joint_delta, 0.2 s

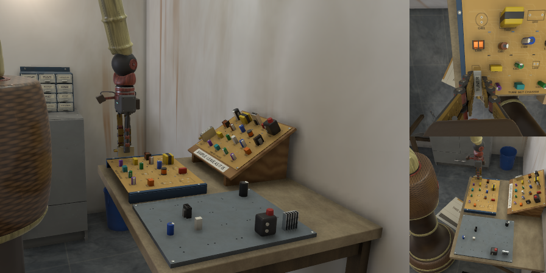R joints -14 27 47 89 -2 17 32, 510 114 71, 0 -1 -100, -29 -96 1, 15. Torso joints 413. Camera -152 -984 412, 67 71 -23, 73 -68 4

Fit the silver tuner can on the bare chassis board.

R496509503494526490492493
